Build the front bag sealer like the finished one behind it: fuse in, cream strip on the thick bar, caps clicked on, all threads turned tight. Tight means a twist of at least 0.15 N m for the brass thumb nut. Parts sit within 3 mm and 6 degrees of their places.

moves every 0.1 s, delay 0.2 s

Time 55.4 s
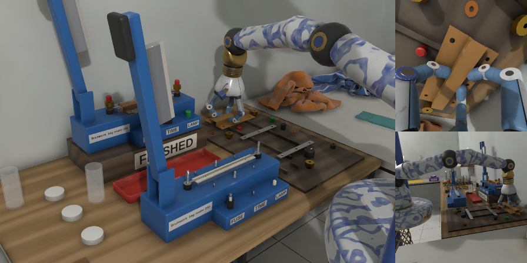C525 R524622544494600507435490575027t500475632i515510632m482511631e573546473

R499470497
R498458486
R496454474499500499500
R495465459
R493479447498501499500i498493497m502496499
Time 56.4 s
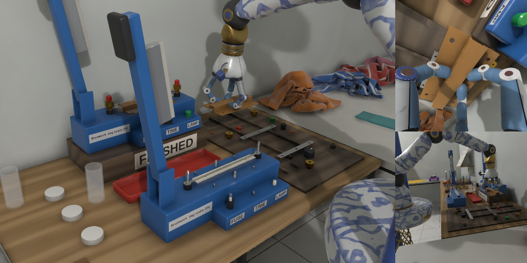C525 R520599513495600506435492576025t500474632i514510631m484511631e578511455

R491497438497500498500i498493498m500495499e503481475
R491496438
R491496438497500498500
R491496437
R491497439498500499500
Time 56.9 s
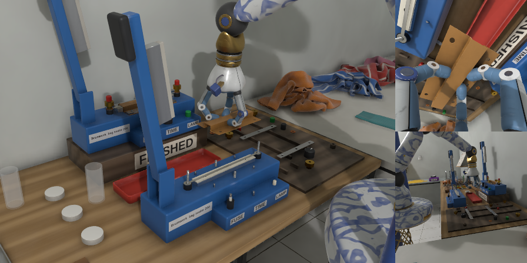C525 R516597478498600503435496576025t500474633i514510632m483510632e580498439

R492499442498500499500
R493503450
R495512470
R498518488
R500513497
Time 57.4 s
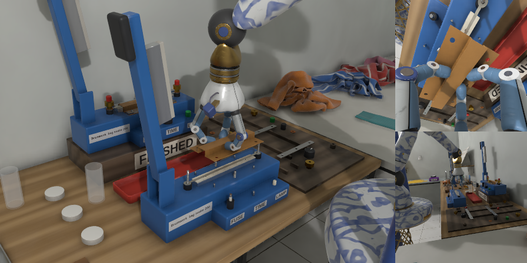C525 R512596446500600501435499576025t500474633i514510632m483510632e580492426

hold
Rt500508496i499494498m500495499
hold
R500500501
R500502500
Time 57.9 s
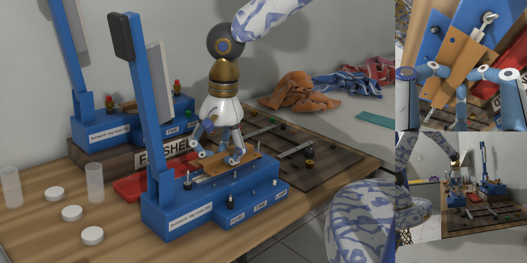C525 R512601442500600500435499576025t500474633i514510632m483510632e577493426

R500505500502500501500
R500506499503500501500
R500505499502500501500
R500505500502500501500
R500505500
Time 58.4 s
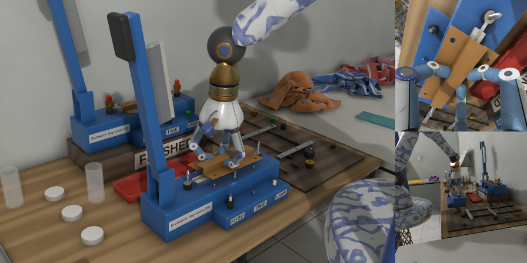C525 R512603442499600503435497576026t500474633i514510632m483510632e577493426

R500505499
R500505500
R500505500
R500505500
R501505500
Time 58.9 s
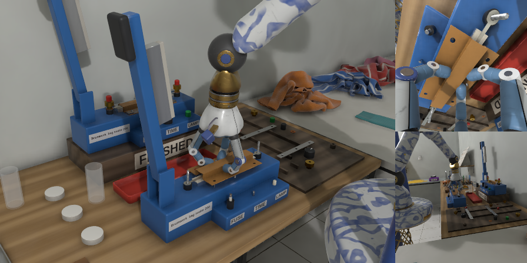C525 R512606442498600504435495576026t500474633i514510632m483510632e576494426

R501505500
R500505500
hold
Rt500507497i495496496m505497496
hold
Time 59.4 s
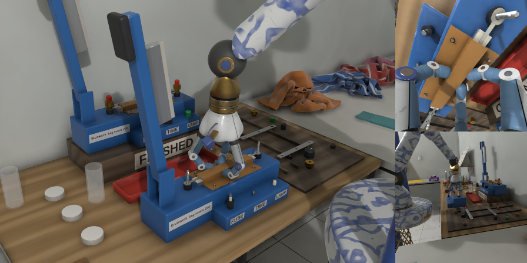C525 R512609442498600504435495576026t500474633i514510632m483510632e574495426

hold
Rt500503499i498497499m501498499
Rt500499500i501499501m499499501
Ri502500501m498500501
Rt500498500i503500500m497500501
Rt500498500i503501500m497501500
Rt500497500i503501500m496501500
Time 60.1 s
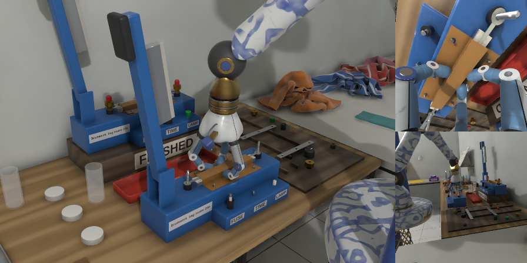C525 R512609442498600504435495576026t500473633i514511632m484511632e574495426

Rt500494500i510505500m493504500
Rt500497500
Rt500501500i507503501m495503501
hold
hold
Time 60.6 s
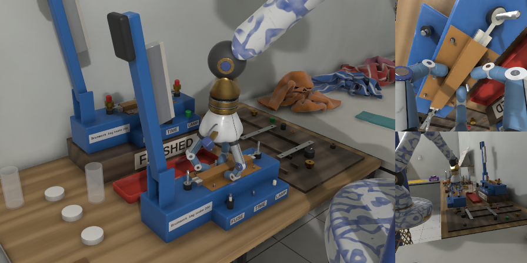C525 R512609442498600504435495576041t500468633i522515632m477514632e574495426

hold
R500492501
R501478502
R506473512
R514477530
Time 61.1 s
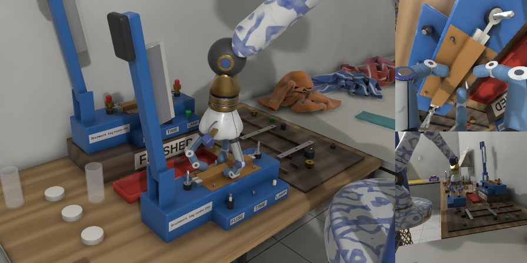C525 R512607443498600504435495576043t500470633i525515633m474515633e575495426

R520486544499500499500
R523496551
R524504554
R525506556499500500500
R525505555
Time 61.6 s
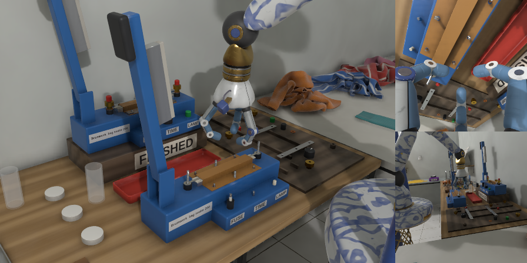C525 R521599463498600503435496576043t500470633i525515633m474515633e583492430

R525505555
R525505555500500499500
R525505555499500499500
R525505554
R525506554
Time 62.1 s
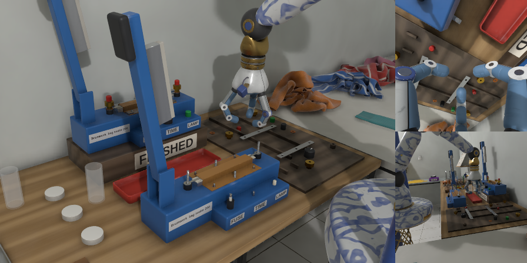C525 R534602495499600501435499576043t500470633i525515633m474515633e586498444

R523512549500500500500
R519522540
R512526527
R505525512
R501518503
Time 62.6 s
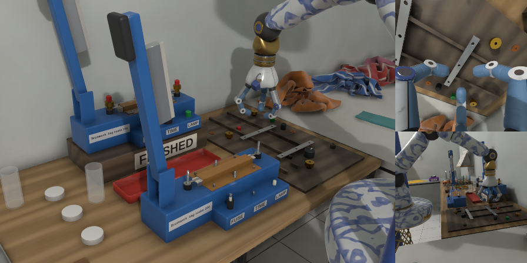C525 R546609521500600499435500576043t500470633i525515633m474515633e588511460

R500508500
hold
hold
hold
hold
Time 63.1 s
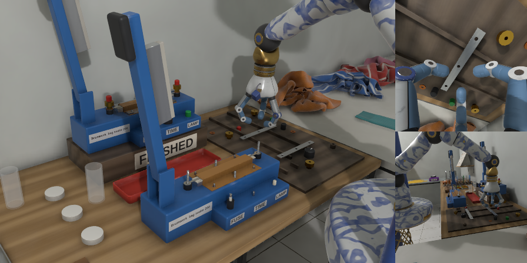C525 R546616523499600500435500576043t500470633i525515633m474515633e588515464

R500508499500500499500t500502500i499499500m501499500
R500517499t500504499i497497498m503498499
R499518500t500503500i498498500m502499500
R500514500t500501500i499499500m501499500
R500508499t500502499i496498498m503498498
Rt500499500i499500500m501499500
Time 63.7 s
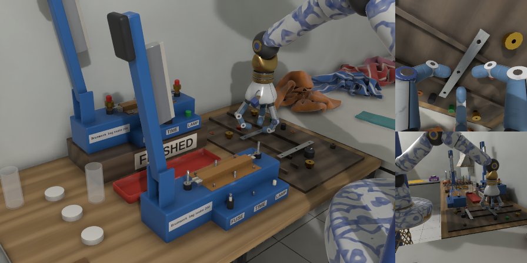C525 R546621523500600500435500576038t500473632i523513632m476514632e586518465

Rt500502499i497498499m503498499
Rt500500501i501500501m500500501
Rt500501500i499499500m501499500
Rt500503501i497498501m503498501
Rt500509501i492495501m508495501
Rt500501500i499500500m501500500
Rt500503498i497498498m503498498
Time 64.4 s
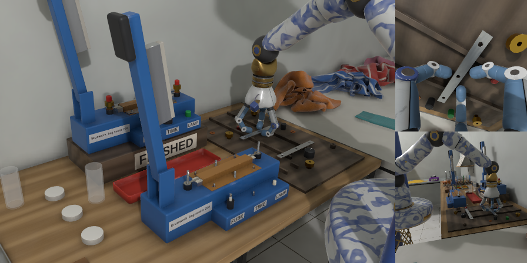C525 R546623522500600500435500576032t500475632i520512632m479512632e586518466

Rt500499500i496498500m504498500
Rt500499501i496498501m504498501
Rt500498501i497498501m503498501
Rt500502499i499499499m501499499
Rt500505498i497498497m503498497
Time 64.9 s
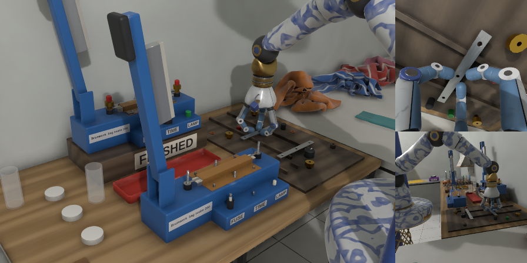C525 R546623522500600500435500576020t500479633i514508633m485509633e586518466

R500498500
R498487497
R495477491499500500500t500503499i498498499
R486477474498500498500
R478484458496500497500
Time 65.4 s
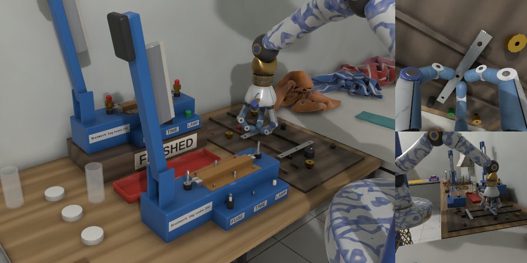C525 R546621522500600500435500576016t500481632i512508631m488508631e586517465

R473487450494500495500
R473487449493500494500
R472488449492500494500
R473488449491500493500
R472487448491500493500
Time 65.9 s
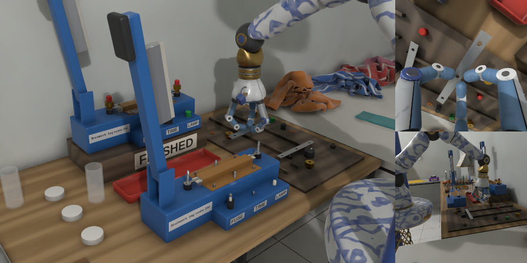C525 R535612499507599492435510575015t500481633i511507631m488507631e580509454

R471487448491500493500
R472488448491500494500
R472489448492500494500
R474488452494500495500
R477491457495500496500
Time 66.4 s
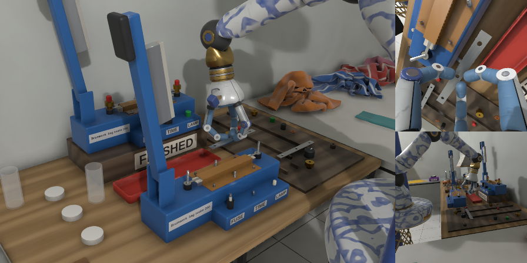C525 R520605470520595477438530572015t500481633i511507631m488507631e570509447

R485499470
R492506483498500499500
R497505494
R499502499
hold
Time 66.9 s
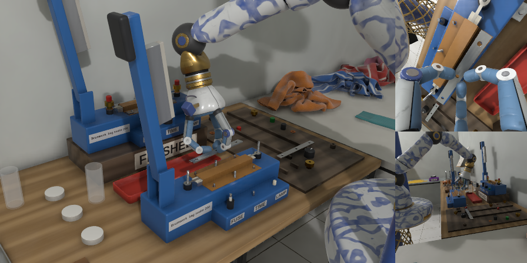C525 R510603450526592471440539570015t500481633i511507631m488507631e563511441

hold
R500501500500500501500
R501503500
R501504501500501502500
R500505501
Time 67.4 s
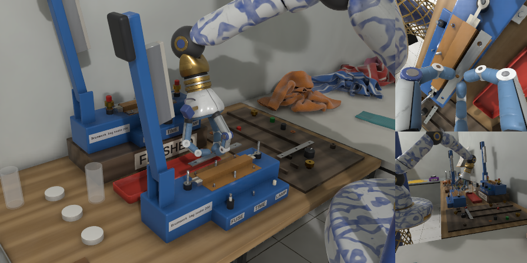C525 R510604449525592471440539570015t500481633i511507631m488507631e563511441

R500505500500500502500
R500505500
R501505500
R500505500
R500505500
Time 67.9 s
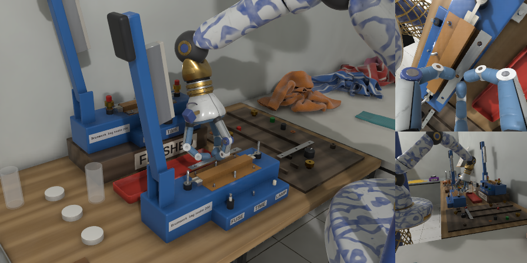C525 R510607450523593470439537570015t500481633i511507631m488507631e563511442

R500505500
R500505500
R500505500
R500504500
R500500500
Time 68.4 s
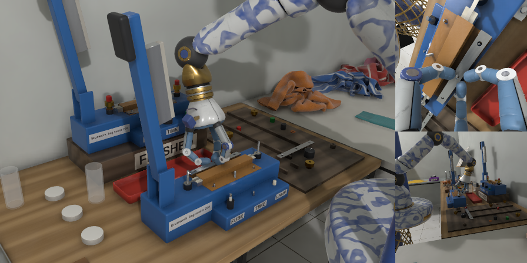C525 R510610449523593470439537570015t500481633i511507631m488507631e562512443

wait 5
Rm501499500
Rt500502499i501500500m500500501
Rt500499499i504502501m496502501
Rt500497500i508504502m492504502
Rt500496500i508504502m492504502
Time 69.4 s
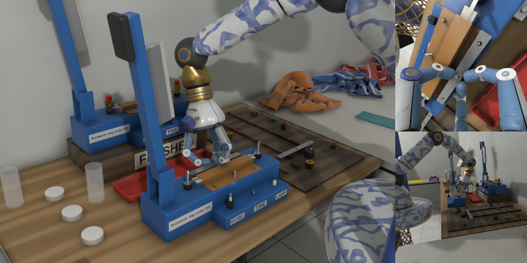C525 R510610449523593470439537570015t500481633i511507631m488507630e562512443

R501500500i508504501m492504502
Ri506503501m493504502
Ri505503501
Rm496502502
hold
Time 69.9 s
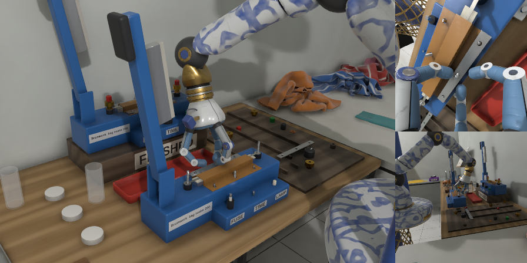C525 R510610450522593470439537570029t500477632i520512632m481511631e562512443

R500500500m497502503
R500490500
R501477500i499499501
R510467506501500501500i498499500m501499500
R521463515503500502500i497498500m503498499
R532476525505500504500
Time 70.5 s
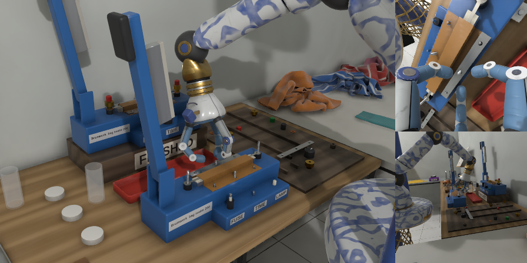C525 R510605450522593470439537570035t500476633i523513633m477514634e564510442

R541497531506500504500m502499499
R546510534507500505500
R547515535508500505500
R546517534509500505500
R546518534509500506500
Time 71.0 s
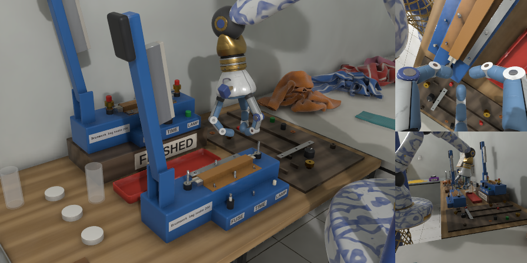C525 R528597464515597479437525573031t500476633i520511633m480512633e580498439

R546517534508500506500
R546516534508500505500
R543516532507500504500
R540515530506500503500
R530516522
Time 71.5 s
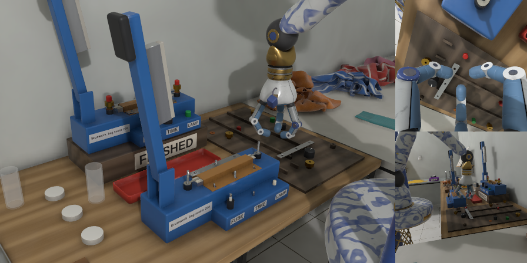C525 R553607484504600494435507575030t500476633i520511633m480512633e593494440

R515518511502500501500
R506514504
hold
R500500500
hold
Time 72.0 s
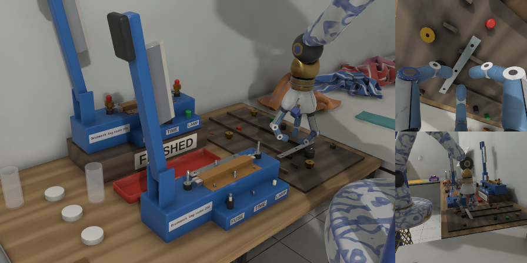C525 R566616495500600500435500576030t500476633i520511633m480512633e598496446

Rt500499500i501501500m499501500
R499506500t500498500i502501500m498501500
R499514500
R499517500
R499515500
